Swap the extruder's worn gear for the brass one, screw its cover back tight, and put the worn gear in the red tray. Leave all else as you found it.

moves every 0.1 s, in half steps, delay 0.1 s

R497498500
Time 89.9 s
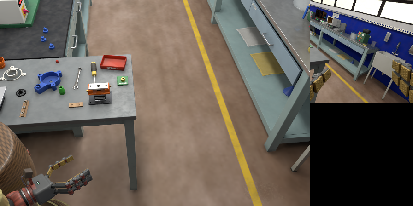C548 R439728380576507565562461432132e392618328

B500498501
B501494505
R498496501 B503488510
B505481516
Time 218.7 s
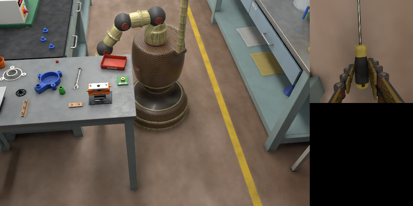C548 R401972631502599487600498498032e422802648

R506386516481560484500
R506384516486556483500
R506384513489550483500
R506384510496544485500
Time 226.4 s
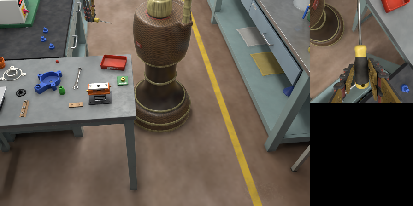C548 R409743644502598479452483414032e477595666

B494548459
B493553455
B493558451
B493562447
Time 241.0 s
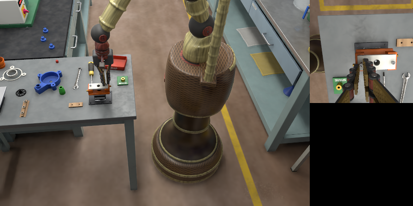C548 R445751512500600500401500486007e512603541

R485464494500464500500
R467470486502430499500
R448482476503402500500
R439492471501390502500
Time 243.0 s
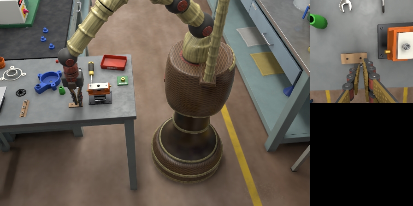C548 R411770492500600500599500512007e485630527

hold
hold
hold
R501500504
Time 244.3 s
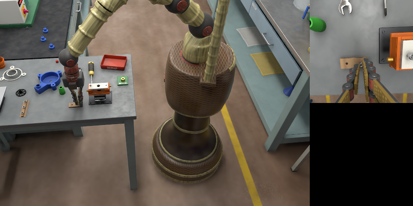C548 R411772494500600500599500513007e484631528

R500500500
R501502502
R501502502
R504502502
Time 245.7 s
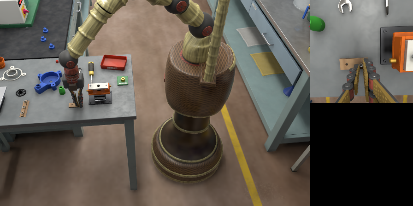C548 R411774494500600500599500512007e483632527

hold
hold
R501496502
hold
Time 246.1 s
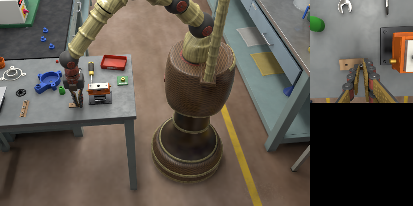C548 R411775494500600501599500512008e483632527

hold
hold
hold
R503486500
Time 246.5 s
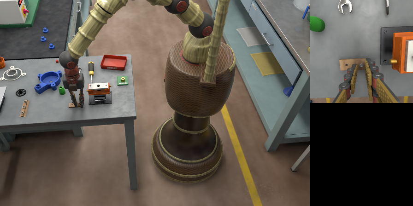C548 R411775494500600501599500512017e483632527

R504470502
R504444502
R504422502
R504404502
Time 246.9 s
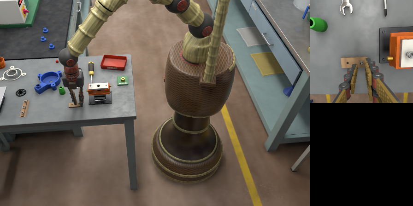C548 R411770494500600501599500513017e485629528

R508396506
R528406521499498498500
R549424537
R571462550
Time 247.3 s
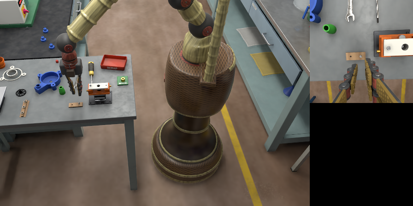C548 R412751495499600500599501513017e493619532

R575492552
R558520540
R529526522502500499500
R509520508
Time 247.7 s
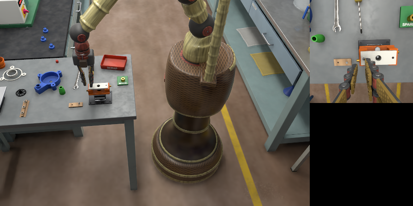C548 R425748505499600499599501513018e502610538

hold
hold
hold
hold
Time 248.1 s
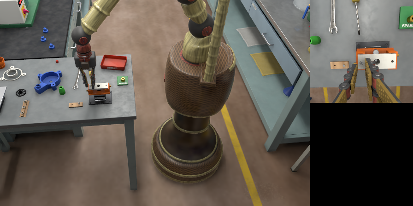C548 R426751505500600500599500513018e501611537

hold
R501500502
R503504503
R504508505
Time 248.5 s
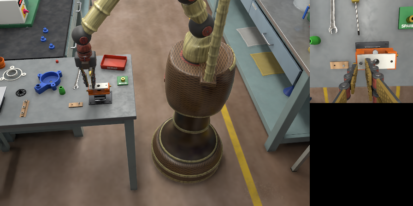C548 R426751506500600500599500513018e501611537

R502508506
hold
R501498502
hold
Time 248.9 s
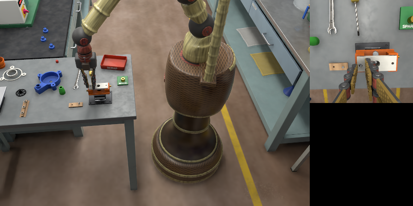C548 R426753506500600500599500513017e500612537

hold
hold
R503498503498498501500
R503500503498498501482
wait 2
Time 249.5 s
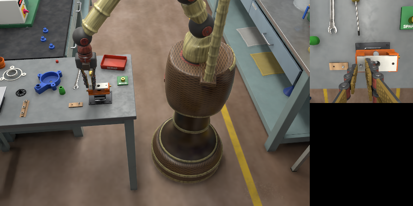C548 R426753506500600500599500514017e501612537

hold
hold
hold
hold
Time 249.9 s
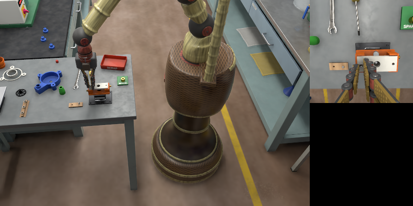C548 R426753506500600500599501514009e501612537

hold
hold
hold
hold
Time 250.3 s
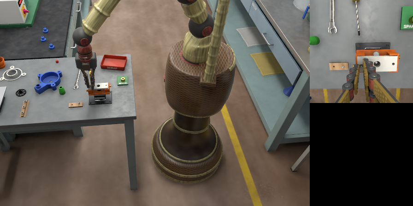C548 R426753506500600500599501514008e501612537

hold
R504494502
R504492502
R504488502
R504486502
hold
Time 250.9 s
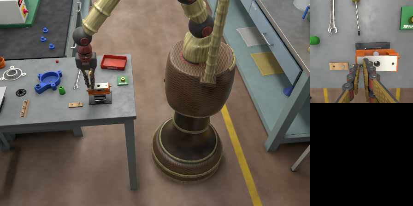C548 R427752506500600500599500514008e501612538

R501494502
hold
hold
hold
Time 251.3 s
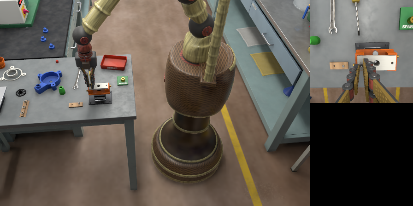C548 R427751506500600500599500514008e501611538

R501486502
R500474500
R481466490
R461468478
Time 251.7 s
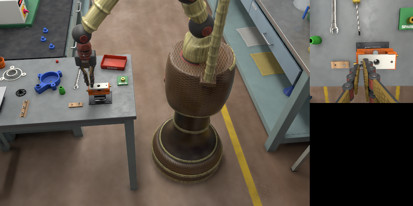C548 R426749506499600500599501514008e502610538

R435478463
R419490453500502500500
R413506453
R419520456
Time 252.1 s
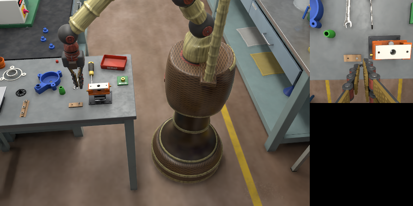C548 R412746498501600500599499514008e496616534

R444548471498502501500
R470574483
R492592496500502503500
R500588500
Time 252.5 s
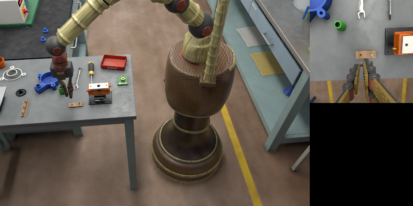C548 R402757492501600500599499513007e485628529

R504570502
R501544502
R501518502
hold
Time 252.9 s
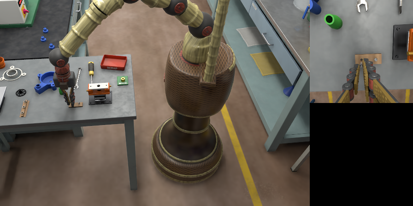C548 R402771492500600500599500512008e480635527

R504498502
hold
hold
R502498506
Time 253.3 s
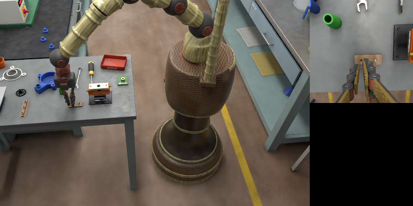C548 R402771492500600500599500512008e480636527

R502500509
R503502510
R503500510
hold
